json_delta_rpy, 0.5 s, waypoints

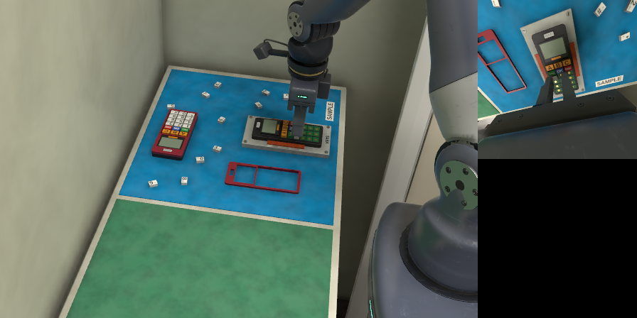R 311 -294 42, 0 -1 -100, -1 -100 1, 19. Base. Camera 318 643 772, 8 -74 -66, -99 -15 5

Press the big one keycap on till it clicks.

{"arm": {"position": {"x": -0.2, "y": -5.7, "z": -14.2}}}
